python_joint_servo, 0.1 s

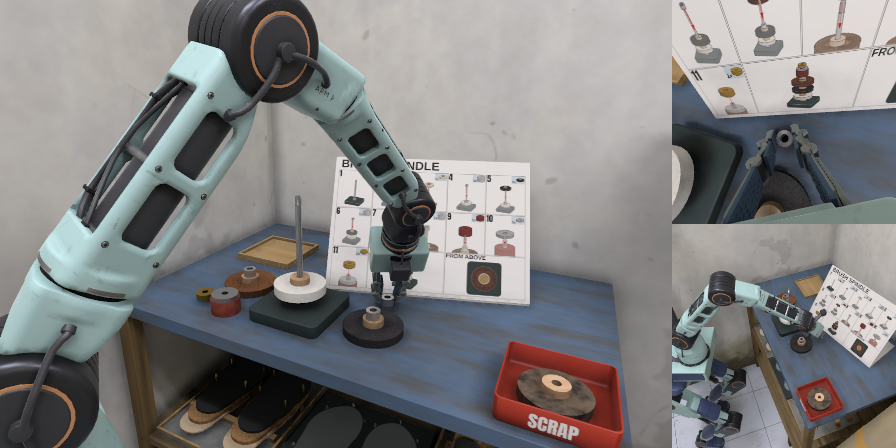R joints 13 33 18 101 31 30 -76, 624 126 29, 34 43 -84, 79 -61 0, 25. Torso joints 239. Base. Camera 22 -424 443, 61 72 -31, 76 -65 0
arm.servo_j([0.230, 0.568, 0.320, 1.757, 0.546, 0.531, -1.334])
arm.gripper.move(0.025)
torso.move(0.239)
base.move(0.000, 0.000, 0.000)

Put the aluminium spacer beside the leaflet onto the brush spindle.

arm.servo_j([0.234, 0.528, 0.321, 1.736, 0.524, 0.607, -1.328])
arm.gripper.move(0.021)
